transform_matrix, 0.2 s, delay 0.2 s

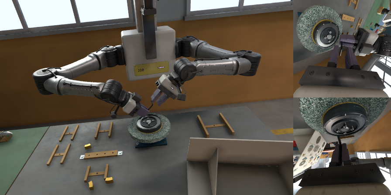R 450 -96 169, 0 71 -71, -100 0 0, 5. L 449 -38 222, 0 -71 -71, 0 -71 71, 22. Base. Camera 1127 -141 627, -87 8 -49, 14 99 -9
right matrix: -0.001 -1.000 -0.001 0.450 -0.708 0.000 0.706 -0.096 -0.706 0.001 -0.708 0.169; gripper: 0.005
left matrix: 1.000 -0.002 -0.002 0.449 -0.003 -0.706 -0.708 -0.038 0.000 0.708 -0.706 0.222; gripper: 0.022
base: 0.000 0.000 0.000

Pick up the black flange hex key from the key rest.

right matrix: -0.005 -1.000 0.002 0.450 -0.709 0.005 0.705 -0.097 -0.705 0.002 -0.709 0.169; gripper: 0.000
left matrix: 1.000 -0.001 -0.003 0.449 -0.003 -0.709 -0.705 -0.041 -0.002 0.705 -0.709 0.219
